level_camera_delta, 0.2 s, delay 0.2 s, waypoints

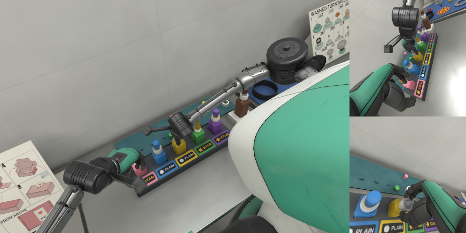R -51 654 475, 0 100 0, -10 0 100, 34, tips 15 22 125, 24 70 125, 6 71 126, -10 42 56, -22 42 51. L -168 561 280, 0 100 0, -26 0 -97, 40, tips 14 -20 124, 24 -74 125, 6 -75 126, -10 -40 66, -21 -39 60. Base. Camera 776, -7 74 66, 100 10 0

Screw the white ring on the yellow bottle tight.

R502500500500392500509t500496500i500504500m500505500r500498506l501497506 L500500501500499500499t500500500i500500500m500500500r500500500l501500500 B500500500
